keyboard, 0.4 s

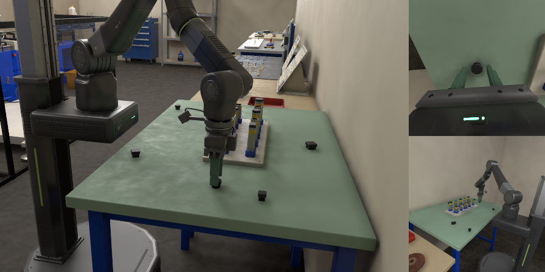R 43 400 836, 0 100 0, 20 0 98, 46. Base. Camera 431, 1 33 94, 100 -3 0

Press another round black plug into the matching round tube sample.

> f3 x40
